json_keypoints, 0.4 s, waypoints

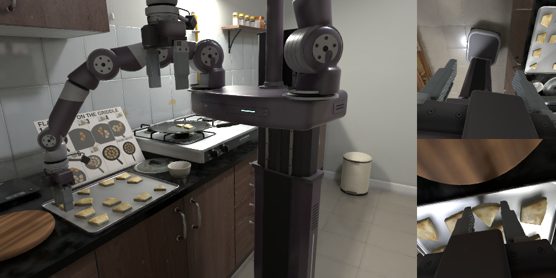R 509 -400 39, -1 0 -100, 19 -98 0, 46. L 351 6 425, 0 0 -100, 0 -100 0, 94. Base. Camera 709 532 464, -64 -72 -26, -74 67 -4
{"right": {"points": [509.2, -399.9, 159.0, 502.2, -368.3, 38.9, 514.9, -432.5, 39.1]}, "left": {"points": [350.8, 5.4, 544.9, 350.6, -51.4, 424.8, 350.6, 62.6, 425.0]}, "base": [0.0, 0.0, 0.000]}

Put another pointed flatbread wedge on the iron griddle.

{"right": {"points": [505.5, -401.6, 167.2, 498.6, -371.5, 47.1, 510.7, -432.5, 47.3]}, "left": {"points": [350.8, 5.4, 544.8, 350.7, -51.5, 424.8, 350.7, 62.5, 424.9]}, "base": [0.0, -0.3, 0.000]}
